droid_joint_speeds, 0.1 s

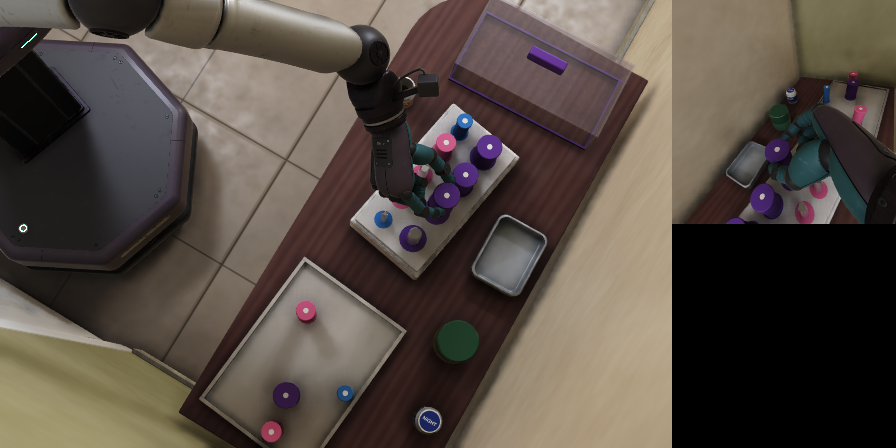R joints -36 66 12 65 90 -53 -1, 686 381 168, 63 36 -68, 50 -87 0, 19, tips 16 23 124, 16 69 125, 7 45 63, -10 42 56, -22 42 51. Torso joints 789. Base. Camera 785 86 1463, -13 12 -98, 67 75 0

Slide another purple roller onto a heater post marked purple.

[-0.07, 0.07, -0.12, -0.03, 0.05, 0.07, 0.06, 0.96, 0.000, 0.000, 0.000, 0.000, 0.000, 0.000, 0.000, 0.000, 0.000, 0.000, 0.000, 0.000, 0.000, 0.000, 0.000, -0.003, 0.000, 0.000, 0.00]
